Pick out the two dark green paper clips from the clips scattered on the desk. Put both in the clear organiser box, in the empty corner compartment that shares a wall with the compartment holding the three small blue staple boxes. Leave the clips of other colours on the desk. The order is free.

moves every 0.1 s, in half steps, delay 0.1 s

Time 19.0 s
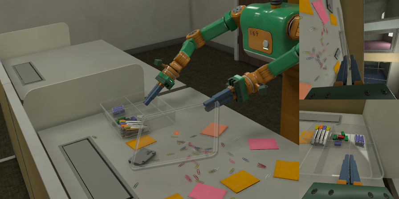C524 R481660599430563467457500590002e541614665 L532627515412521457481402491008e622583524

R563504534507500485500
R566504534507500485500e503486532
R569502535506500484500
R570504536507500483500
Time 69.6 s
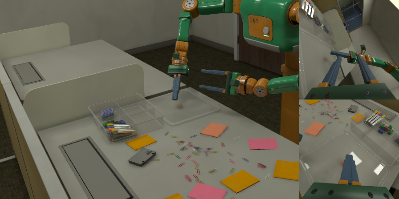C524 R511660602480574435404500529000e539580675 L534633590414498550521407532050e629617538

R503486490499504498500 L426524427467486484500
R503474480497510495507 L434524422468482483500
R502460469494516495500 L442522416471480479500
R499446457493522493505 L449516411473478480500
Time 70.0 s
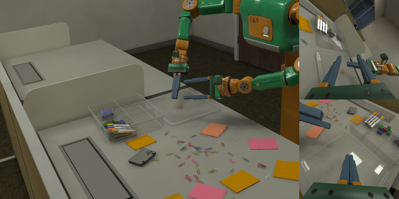C524 R511655599479573435406503534004e539582677 L516638573411522539505418557050e615609535

R496446449491528491500 L458512407474476481500
R495450445490530490505 L465510402476474480500e472488505
R495460442487532489500 L472504402479472481500e476492507
R494468440486532490504 L478500400479470481500
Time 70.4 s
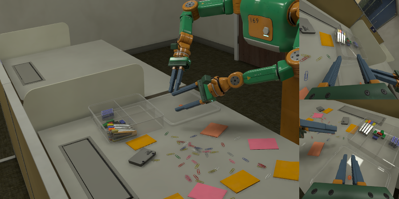C524 R509644587469571436416511553013e538584671 L507641553410540518483431570050e610604535

R494478440486532490500 L486496397482468481500
R495484442489532491504 L492490400483466483500
R495488442487530492500 L500486404484466484500
R495492445487530492503 L507484407485468486500
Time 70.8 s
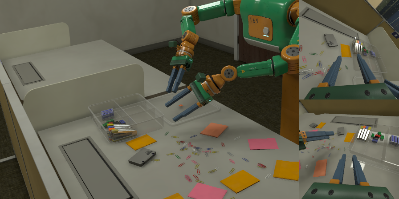C524 R507640574459567439433523570021e537588659 L504640532416553492458444571050e605600536

R496492446487530492500 L512482417488470486500
R497494448485528493503 L515482431490472490500
R496494453488524494500 L514484444491476491500
R497496461489522495500 L512486455494482492500
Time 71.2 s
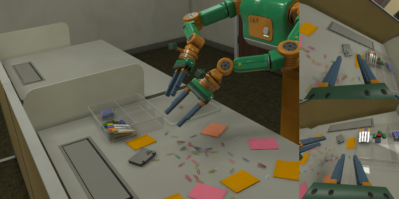C524 R506638561449564442451534581027e539592645 L506636515425559471439454564050e602597536

R498496470490518497500 L508490467495486493500
R499496474493514497503 L508492477497490495500
R499496481494510499500 L505494489
R501498487494508499500
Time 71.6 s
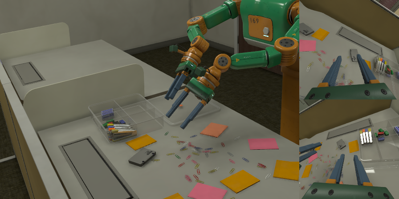C524 R505637555444562446462539584030e541593638 L507635508431562463431458560050e600595536

hold
R501498502
hold
hold
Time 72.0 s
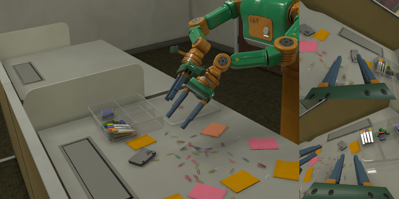C524 R505637553442561446466542584030e542594636 L507635507431562462431459559050e600595537

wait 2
L503498505
R501500504
L503498505
hold
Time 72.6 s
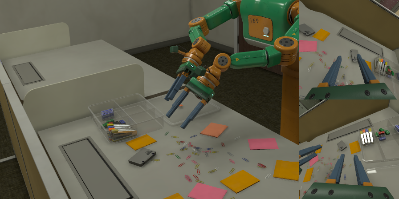C524 R504637553442561446465542584030e542594636 L507635508431562463431459559050e600595536

hold
hold
R502502503 L502504503
R502514503e500510497 L502514503e495516503
R501530502e499526496 L502528503e497532502
